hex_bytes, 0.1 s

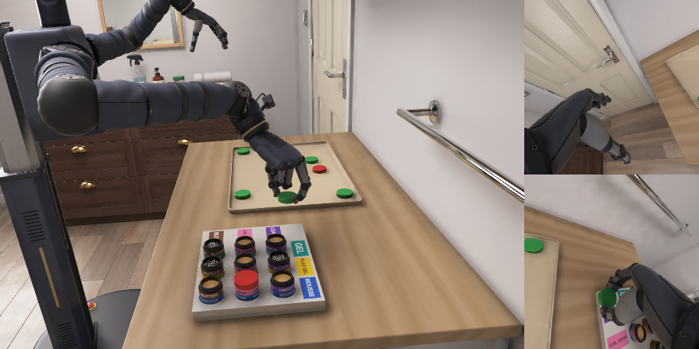R 31 377 798, 1 100 0, 85 -1 -53, 33, tips 16 22 124, 24 70 126, 6 70 125, -10 42 56, -22 42 51. L -196 148 1548, 0 100 0, -95 0 -32, 96, tips 15 12 123, 21 -106 124, 4 -106 125, -13 -107 122, -28 -104 102. Base. Camera 467, -2 38 92, 100 6 0

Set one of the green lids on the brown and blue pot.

6CB8128048147EA838CE88007F280280080080080180C802800800800800800800800800800800800800000800800800800800800800800800800800800800800800800800800
